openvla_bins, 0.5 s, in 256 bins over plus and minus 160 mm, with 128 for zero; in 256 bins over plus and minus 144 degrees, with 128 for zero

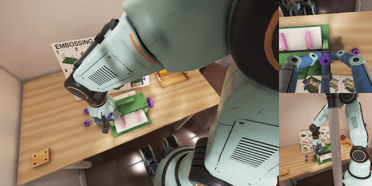R -131 95 535, 0 50 87, -98 -18 10, 21, tips 0 -18 146, 16 9 146, -17 9 146. Base. Head -22 60. Camera 642, 0 -50 -87

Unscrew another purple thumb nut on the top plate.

128 128 128 128 100 79 11 128 128 128 128 128 129 128 128 128 128 128 128 128 128
